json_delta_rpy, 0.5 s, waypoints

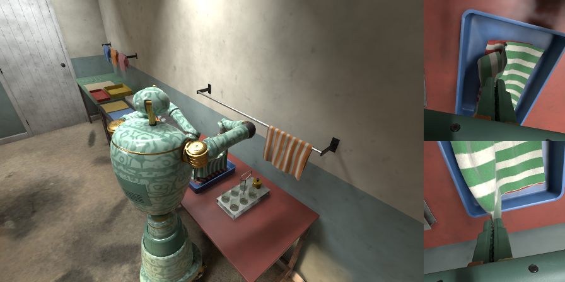R 524 -209 196, 12 -6 -99, 44 90 0, 2. L 307 -95 201, 12 -5 -99, 43 90 1, 2. Base. Camera -661 -631 1084, 76 34 -55, 42 -91 2

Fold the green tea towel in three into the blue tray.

{"right": {"position": {"x": 1.1, "y": 3.0, "z": -23.4}, "grip": 0.05}, "left": {"position": {"x": 0.9, "y": 3.5, "z": -22.1}, "rotation": {"roll": -0.1, "pitch": 0.0, "yaw": 0.0}, "grip": 0.00}}
